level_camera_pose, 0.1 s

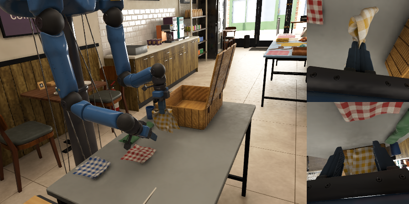R -65 558 1033, 36 67 64, -87 0 49, 61. L 14 485 1171, 4 100 -3, 50 1 87, 4. Base. Camera 1451, -3 34 94, 100 7 0
R484639508536567564413500549061 L503621543504600497550501587004 B500500500

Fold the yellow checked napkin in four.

R484639508537567564413500550061 L503621543504600497550501587003
